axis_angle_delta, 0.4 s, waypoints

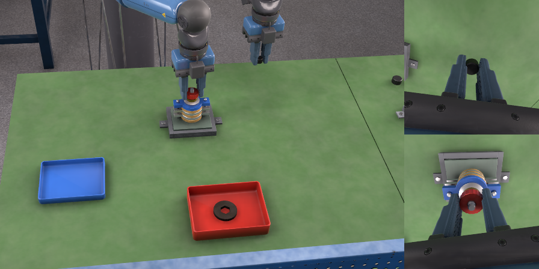R 449 -155 110, 0 0 -100, 34 94 0, 32. L 449 66 122, 0 0 -100, 33 94 0, 19. Base. Camera 1344 -830 1059, -56 45 -70, 60 80 4

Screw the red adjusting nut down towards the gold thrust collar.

right position: 0.0 0.0 0.0; rotation: 0.00 0.00 -1.00 48.1; gripper: 0.0
left position: 0.0 0.0 0.0; gripper: 0.0
base: 0.0 0.0 0.0
